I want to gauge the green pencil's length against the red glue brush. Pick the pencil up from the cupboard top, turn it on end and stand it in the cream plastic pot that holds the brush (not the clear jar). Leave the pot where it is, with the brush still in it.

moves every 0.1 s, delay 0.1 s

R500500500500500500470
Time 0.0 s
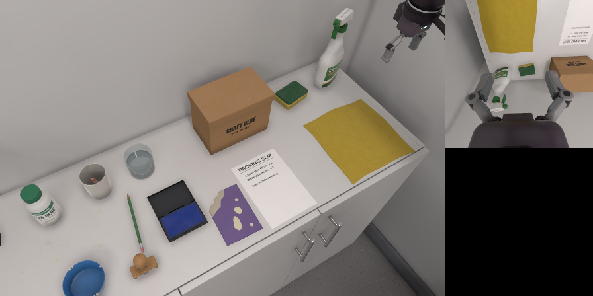C555 R599632409500600499414500449070e610583387

R492500498500496500500
R480500494500489500500
R466500490500482500500
R454500487500476500500
R448500485500472500500
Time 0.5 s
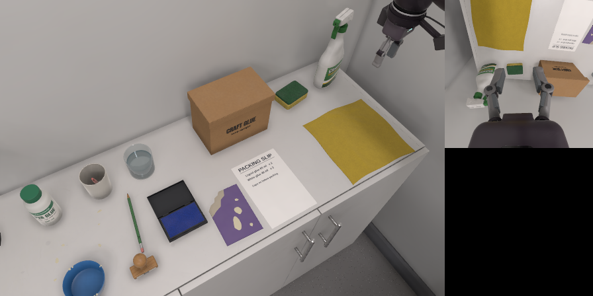C555 R588632405501600499426500433040e602583385

R447500485500471500500
R447500485500471501500
R448500485500472501500
R448500485500472500500
R448500485500472500500
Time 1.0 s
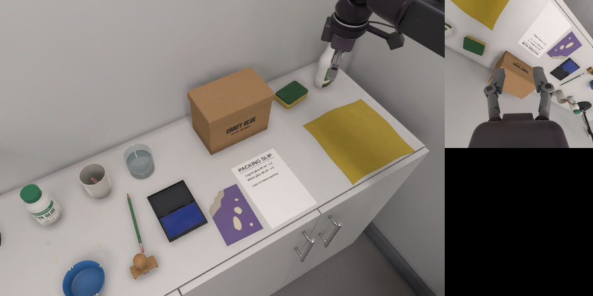C555 R558632397501600500472500404040e577583379

R448500485500472501500
R448500485500472501500
R448500485500471500500
R448500485499471500500
R448500485499472500500
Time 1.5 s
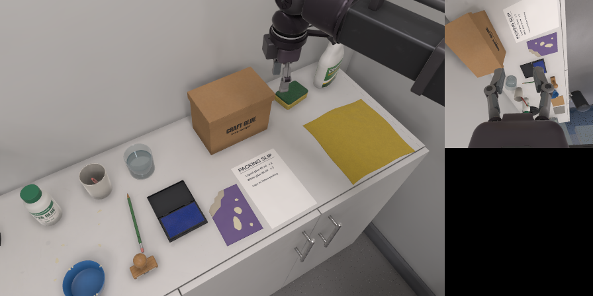C555 R529632388501600500527500404040e551583373

R448500485500472501500
R447500485500472501500
R448500485500472500500
R448500485500472500500
R448500485500472501500
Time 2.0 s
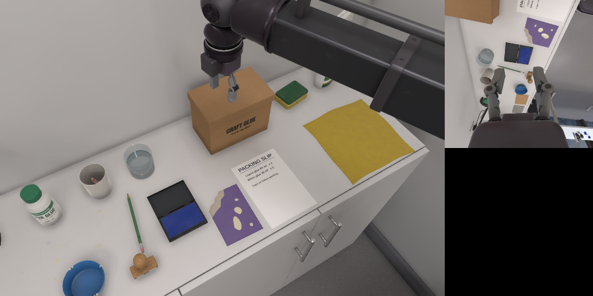C555 R500632379501600500573499432040e523583367

R448500485500472501500
R448500485500472500500
R448500485500471500500
R448500485500471501500
R448500485500472501500
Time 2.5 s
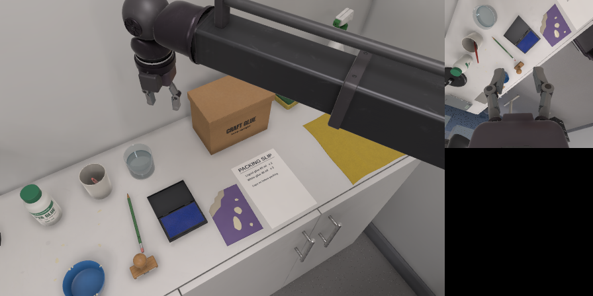C555 R471632371501600500598499480040e496583361

R448500485500472500500
R452500486500474500500
R458500487500477500500
R468500491500483500500
R477500493500487501500
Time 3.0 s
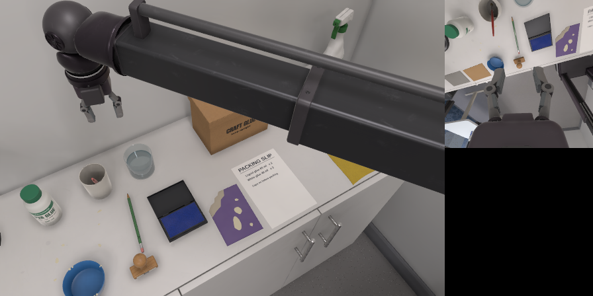C555 R445632363501600500596499528040e470583355

R487500496500492501500
R495500499
hold
hold
hold
R501501500
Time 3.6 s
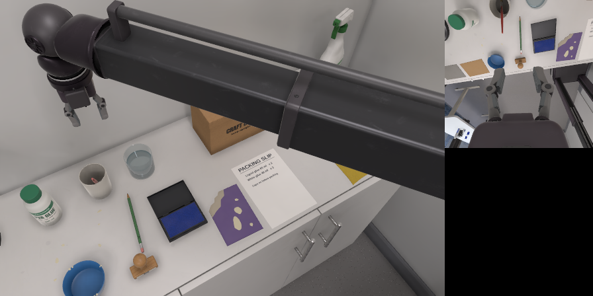C555 R440632361500600500593500537040e463583353

R501504500
R500508500e500508500
R499512500e499512500
R500516500e499516500
R500519500e500519500
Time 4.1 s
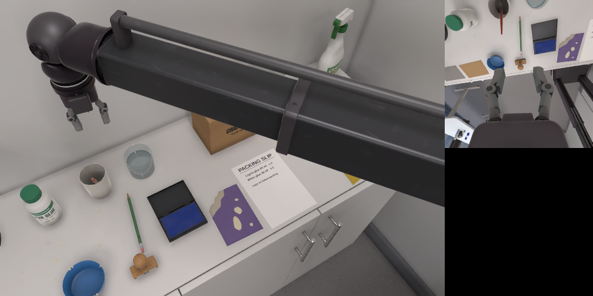C555 R440636361500600500593500537040e463586353

R500522500e500520500
R500526500e500521500
R500528500e500522500
R500528500e500521500
R500528500e500521500
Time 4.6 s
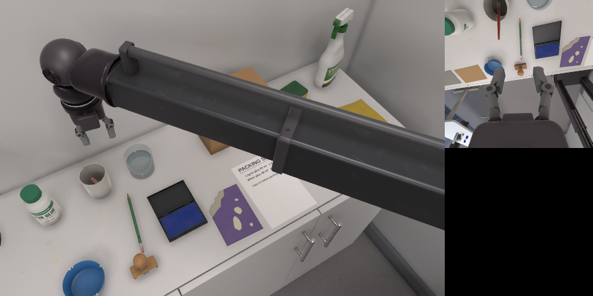C555 R440648361500600500593500537040e464598353

R500527500e500521500
R500529500e500521500
R500528500e500521500
R500528500e500521500
R500528500e500521500
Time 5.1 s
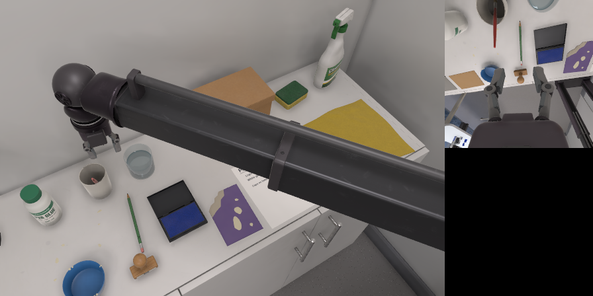C555 R440660361500600500593500537040e463610353

R500529500e500522500
R500529501e500522500
R500529501e500521501
R500529500e500521500
R500529500e500522500
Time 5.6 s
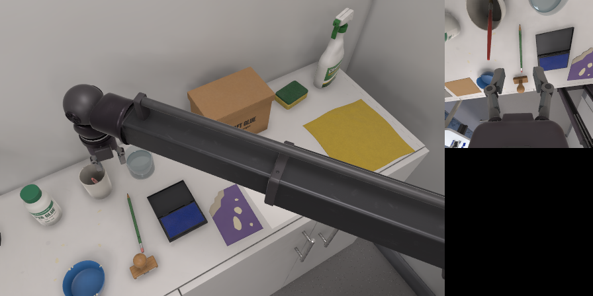C555 R440673362500600500593500537040e463623353

R500529500e500521500
R501528500e500521500
R501528500e500521500
R500529500e500521500
R500528500e499521500
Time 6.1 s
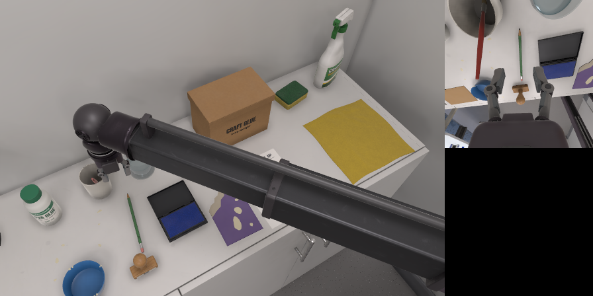C555 R440685361500600500593500537040e464635353

R500528500e499521500
R500528500e499521500
R500528500e499522500
R500528500e499522500
R500528500e499521500
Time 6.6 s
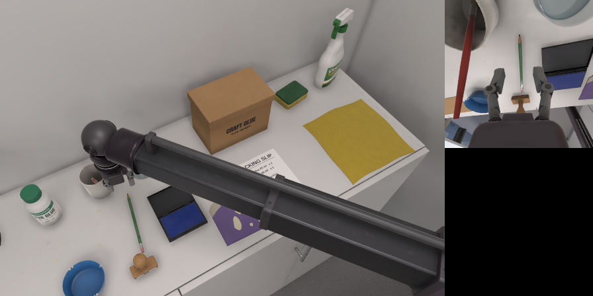C555 R440698361500600500593500537040e464648353

R500527500e499521500
R500524500e500521500
R500519500e500519500
R500513500e500513500
R500507500e500507500
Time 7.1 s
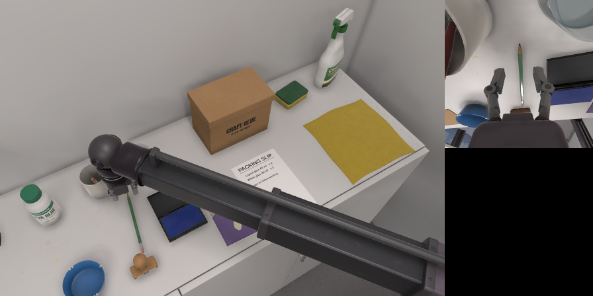C555 R440709361500600500593500537040e464660353

hold
hold
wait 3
R500505500e500505500
R500512500e500512500
R500518500e500518500
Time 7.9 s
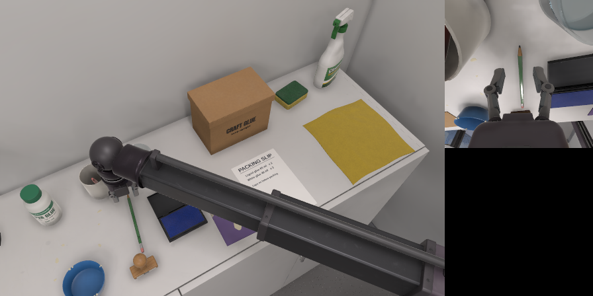C555 R440711361500600500593500537040e464662353

R500518500e500518500
R500513500e500513500
hold
hold
hold
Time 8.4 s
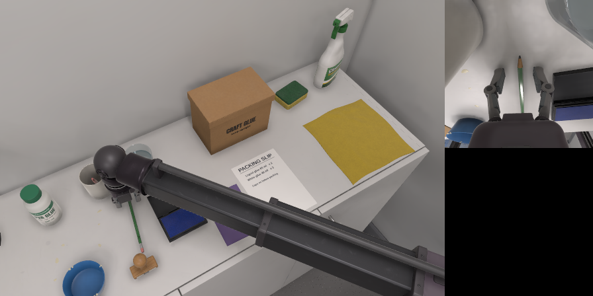C555 R440719361500600500593500537040e464670353

hold
R500500500500500500460
hold
hold
hold
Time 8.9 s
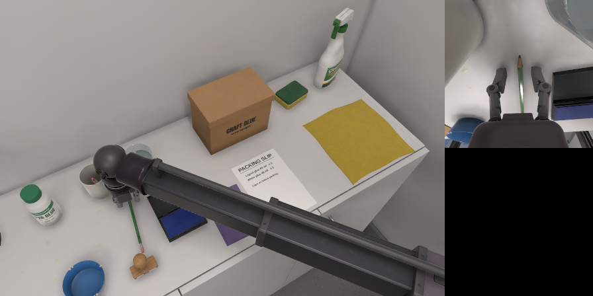C555 R440718361500600500593500537030e464670353

hold
hold
hold
hold
R500499500
R500494500e500493500
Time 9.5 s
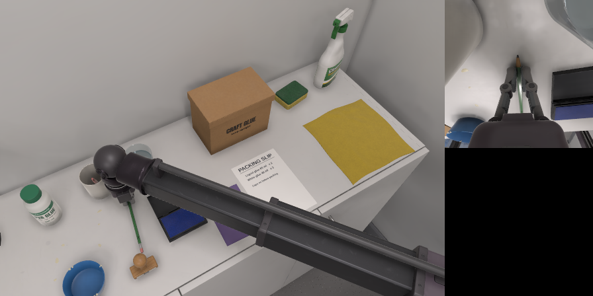C555 R440718361500600500593500537006e464669353

R500485501e500485501
R500477501e499480501
R500473500e500478500
R500471500e500478500
R500472500e500478500
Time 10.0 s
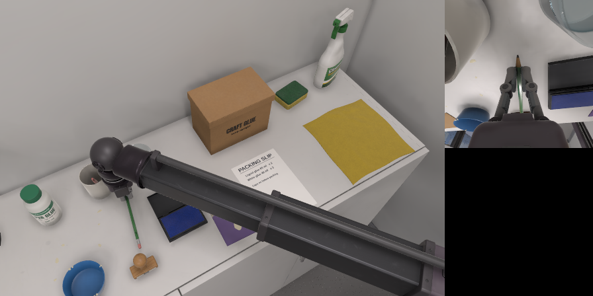C555 R440710362500600500593500537006e464661353

R500472500e500479500
R500476500e500479500
R500483500e500483500
hold
hold
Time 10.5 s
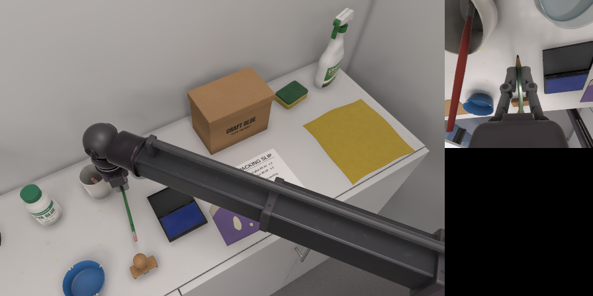C555 R440698361500600500593500537006e464650353

R500501500
hold
hold
R502499501504501500500
R504499503509502501500
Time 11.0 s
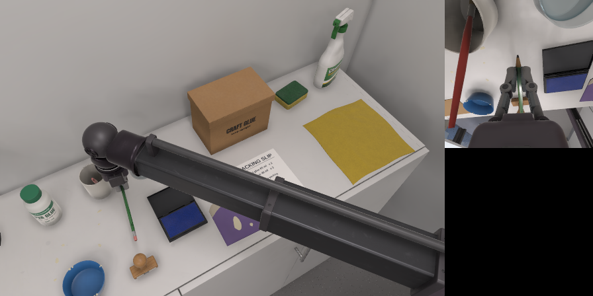C555 R440698362500600501593500537006e464650353

R506497504513503502500
R507496505516503502500
R506494505518503503500
R505492505518503503500
R504489505518503502500
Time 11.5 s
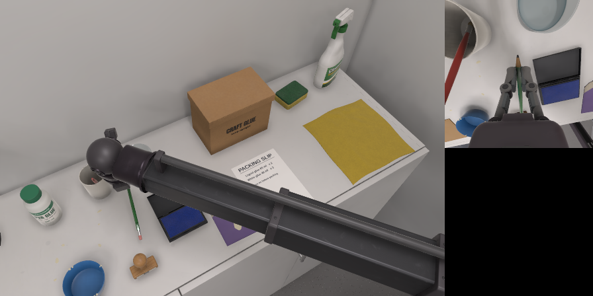C555 R444696364496596528595494531006e468649344

R502487505518503501500
R499486504518503501500
R497484504518504501500
R495483504518505500500
R494481504517505500500
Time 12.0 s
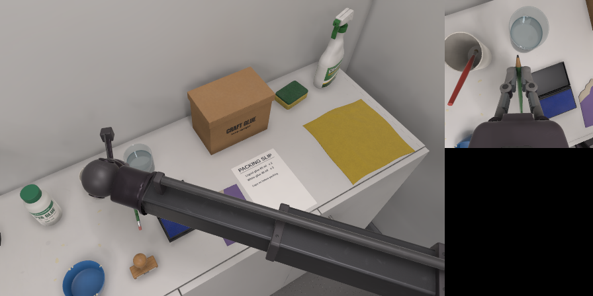C555 R444689367497580559597488521006e469650332

R493480505517505500500
R492478506517505500500
R491477506517506500500
R491476507517506500500
R490474507518505500500
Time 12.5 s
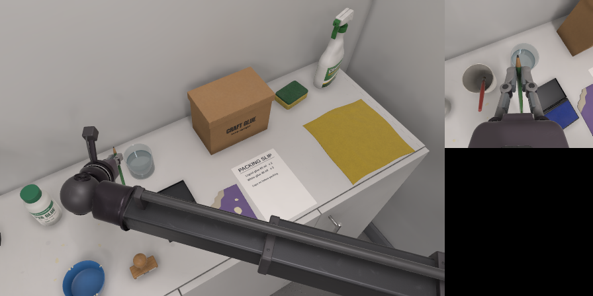C555 R439677370505557582598483506006e462649325

R490473507518505500500
R489472506518505500500
R488472505517505500500
R486471502517505501500
R484471498518504502500
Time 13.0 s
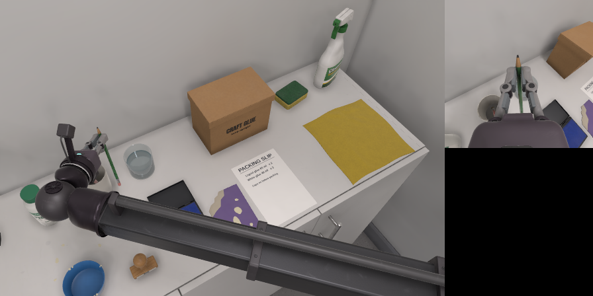C555 R433663373513527595598485491006e452649322

R480471492518505502500
R476473487517506503500
R475476483514505503500
R477481481512505503500
R482486484509504503500
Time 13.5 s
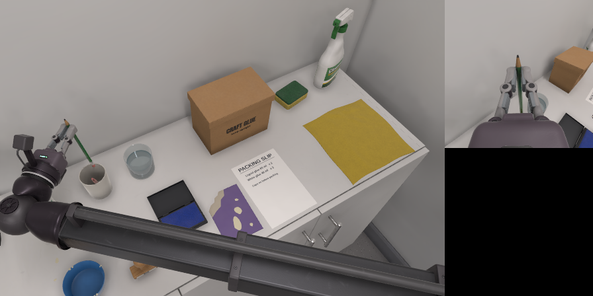C555 R421648366522498598597495478006e437649316

R487491487506503503500
R494495493
hold
hold
hold
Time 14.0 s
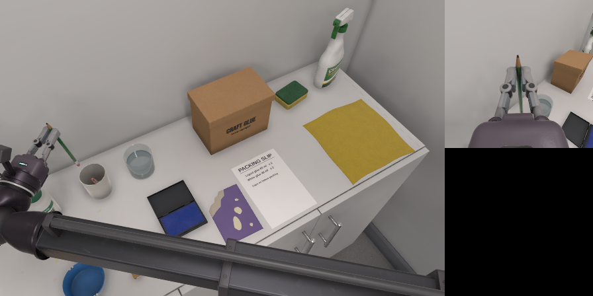C555 R416645362525492596597500475006e428649311

R499500503
R498500506
hold
hold
hold
R500500500
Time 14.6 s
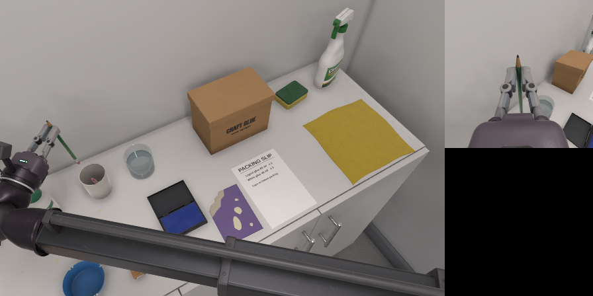C555 R416645363525492596597500475006e428649313

R500503500e500504500
R500509500e500510500
R500516500e500517500
R499521500e500520500
R500526500e500522500
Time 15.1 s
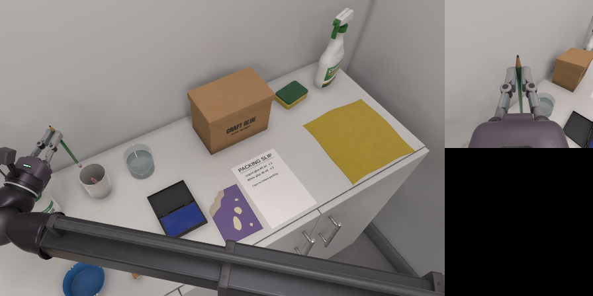C555 R416650363525492596597500475006e428653313

R500527500e500522500
R500526500e500522500
R500525500e500521500
R500524500e500521500
R500524500e500521500
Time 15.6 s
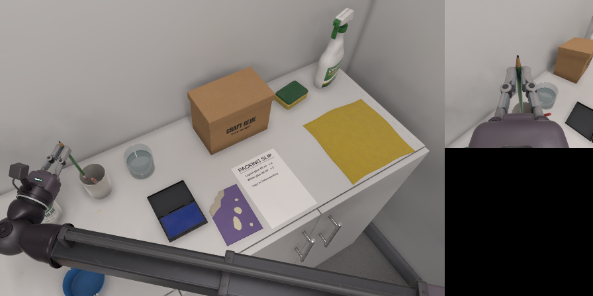C555 R416664363525493597597500475006e428666313

R500525500e500521500
R500524501e500521500
R500524501e500521500
R500524500e501522500
R500523500e501521500
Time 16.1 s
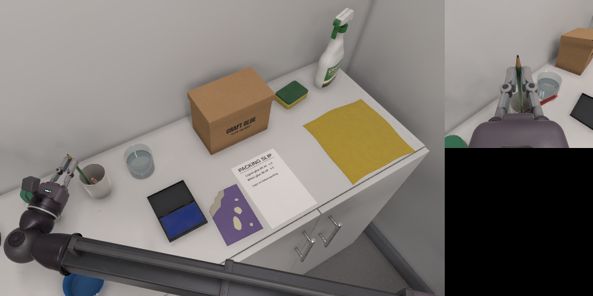C555 R416676363525493597597500475006e428678313

R500519500e501522500
R500513500e501517500
R500506500e501507500
R501500500
hold
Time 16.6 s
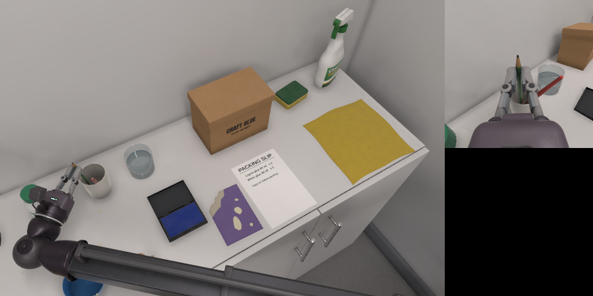C555 R416683363525491596597500475006e428688313

hold
hold
R500500500500500500514
hold
hold
hold
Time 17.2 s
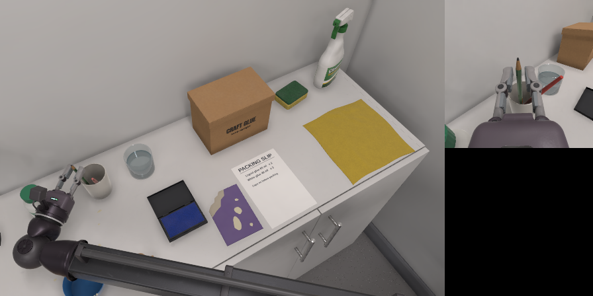C555 R416683363525492596597500475020e428687313

R498500495
R496500485
R493500473
R490499462
R488500458
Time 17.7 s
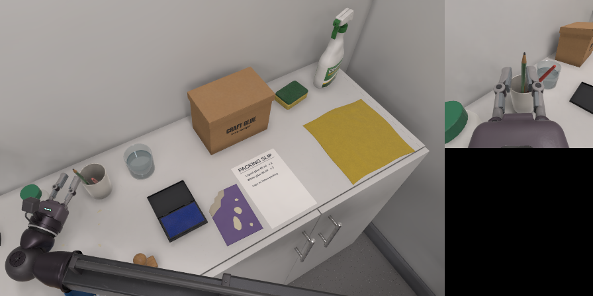C555 R414683354525492596597500475020e426687307

R490500463
R492500470500500500520
R494500478
R496500485
hold
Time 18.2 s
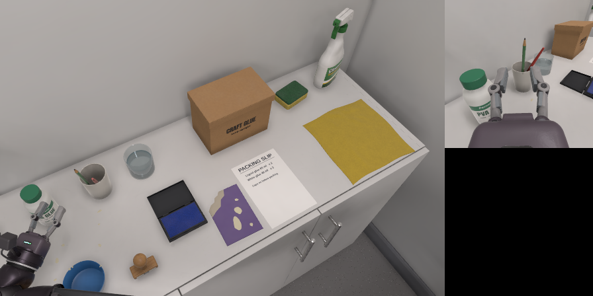C555 R409683337525492596597500475037e422687290

hold
hold
hold
hold
hold
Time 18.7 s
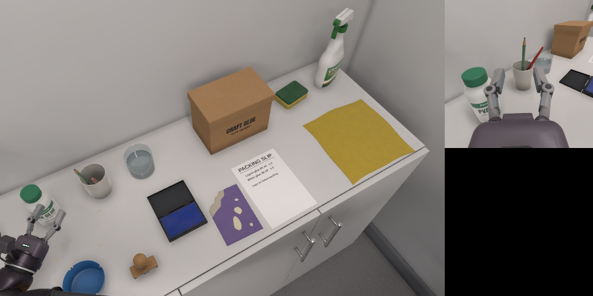C555 R409683337525492596597500475040e421687289

hold
hold
hold
hold
hold
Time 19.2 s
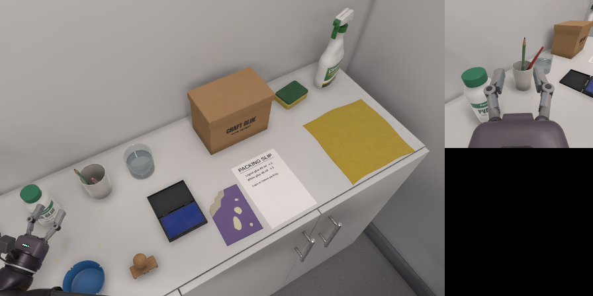C555 R409683337525492596597500475040e421687289

done
